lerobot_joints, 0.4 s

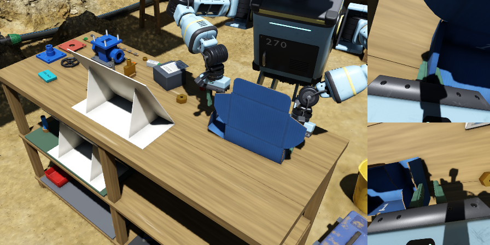R joints 132 35 -115 99 101 -68 67, 529 -172 88, 6 6 -100, -13 -99 -7, 25. L joints 128 31 -125 103 66 -50 76, 577 151 19, 44 -6 -90, -14 -99 0, 9. Torso joints 421. Base. Camera 1609 231 924, -69 -34 -63, -45 89 1
{"right_j1.pos": 132.5, "right_j2.pos": 35.1, "right_j3.pos": -115.5, "right_j4.pos": 98.6, "right_j5.pos": 100.9, "right_j6.pos": -68.4, "right_j7.pos": 66.8, "right_grip.pos": 23, "left_j1.pos": 128.1, "left_j2.pos": 30.5, "left_j3.pos": -125.0, "left_j4.pos": 102.6, "left_j5.pos": 66.1, "left_j6.pos": -49.9, "left_j7.pos": 76.4, "left_grip.pos": 8, "t1.pos": 421.3, "forward.pos": 0.0, "left.pos": 0.0, "turn_left.pos": 0.0}

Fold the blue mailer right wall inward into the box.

{"right_j1.pos": 134.8, "right_j2.pos": 31.3, "right_j3.pos": -113.7, "right_j4.pos": 102.8, "right_j5.pos": 94.7, "right_j6.pos": -62.3, "right_j7.pos": 78.3, "right_grip.pos": 56, "left_j1.pos": 126.5, "left_j2.pos": 30.4, "left_j3.pos": -125.7, "left_j4.pos": 102.4, "left_j5.pos": 61.8, "left_j6.pos": -49.2, "left_j7.pos": 79.4, "left_grip.pos": 0, "t1.pos": 421.8, "forward.pos": -0.1, "left.pos": -0.1, "turn_left.pos": 0.0}
